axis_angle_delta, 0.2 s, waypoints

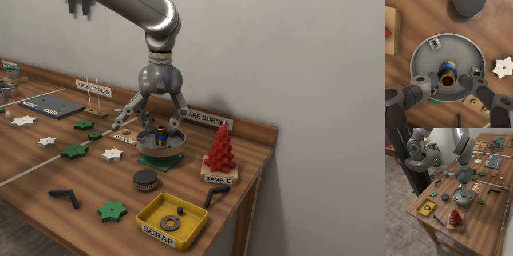R 579 -106 909, 0 0 -100, -64 77 0, 30, tips 0 -28 175, 30 120 161, 0 25 178, -30 117 163. Camera 64 -576 1239, 74 52 -43, 59 -80 5

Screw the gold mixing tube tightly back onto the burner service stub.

position: -0.1 -0.2 0.0; rotation: 0.00 0.00 1.00 27.0; gripper: 3.0; thumb: 0.0 -0.1 0.1; index: 0.0 0.4 -0.3; middle: 0.0 0.0 0.0; ring: 0.0 0.5 -0.4
